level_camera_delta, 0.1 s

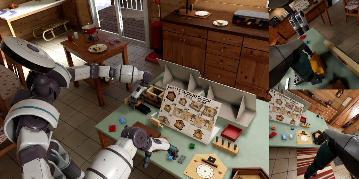R 32 949 754, 0 100 -1, 94 1 34, 119, tips 21 -14 152, 30 130 154, 6 130 155. L -91 1260 1584, 0 100 2, 73 -2 68, 60, tips 21 -3 154, 21 -112 155, 8 -56 78. Base. Camera 1295, -5 58 82, 100 9 0

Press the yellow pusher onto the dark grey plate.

R501500501t500500500i500500500 L501507500500500500485t501463498i503537498m500500500 B500500500
